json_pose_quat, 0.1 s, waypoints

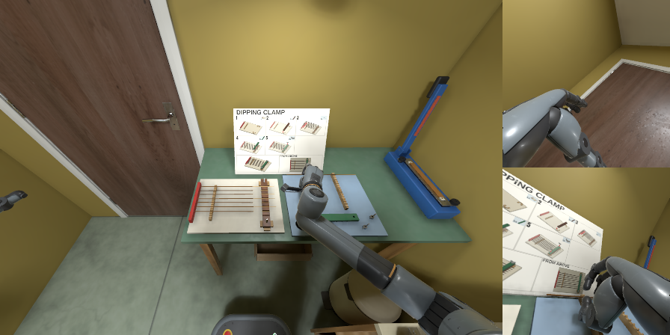R 631 -217 85, 54 0 -84, 74 -48 47, 2, tips 17 33 107, 25 59 109, 6 43 74, -13 40 66. L 340 483 393, 99 -10 10, -8 -97 -24, 96, tips 17 13 122, 29 -106 123, 6 -107 125, -18 -107 121. Base. Head 0 46. Camera 156 0 648, 69 0 -73, 0 -100 0
{"right": {"position": [0.631, -0.217, 0.085], "rotation": [0.142, 0.825, 0.491, 0.243], "gripper": 0.002, "thumb": [0.017, 0.033, 0.107], "index": [0.025, 0.059, 0.109], "middle": [0.006, 0.043, 0.074], "ring": [-0.013, 0.040, 0.066]}, "left": {"position": [0.340, 0.483, 0.393], "rotation": [0.052, -0.660, 0.117, -0.740], "gripper": 0.096, "thumb": [0.017, 0.013, 0.122], "index": [0.029, -0.106, 0.123], "middle": [0.006, -0.107, 0.125], "ring": [-0.018, -0.107, 0.121]}, "base": [0.000, 0.000, 0.000], "head": [0.001, 0.798]}

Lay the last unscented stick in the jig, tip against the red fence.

{"right": {"position": [0.653, -0.263, 0.079], "rotation": [0.143, 0.822, 0.486, 0.260], "thumb": [0.017, 0.032, 0.107], "index": [0.024, 0.059, 0.109], "middle": [0.006, 0.044, 0.074]}, "left": {"position": [0.339, 0.483, 0.393], "rotation": [0.049, -0.658, 0.122, -0.742], "index": [0.029, -0.106, 0.124]}, "base": [-0.001, 0.000, 0.000], "head": [0.005, 0.799]}
